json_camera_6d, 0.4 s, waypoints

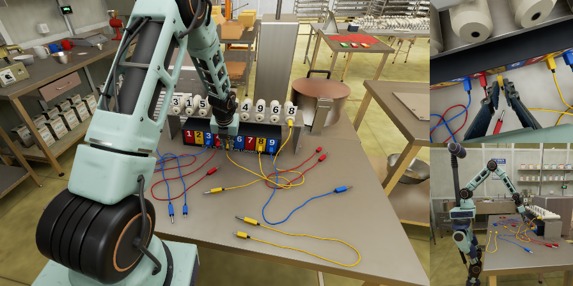R 52 12 906, 11 53 84, 98 11 -19, 14. Base. Camera 1465, -3 -80 -60
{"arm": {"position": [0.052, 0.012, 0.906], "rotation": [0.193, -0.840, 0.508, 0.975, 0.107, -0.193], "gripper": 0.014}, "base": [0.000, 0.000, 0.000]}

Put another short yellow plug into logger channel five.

{"arm": {"position": [0.056, 0.000, 0.921], "rotation": [0.193, -0.842, 0.504, 0.975, 0.107, -0.194], "gripper": 0.000}, "base": [0.000, 0.000, 0.000]}
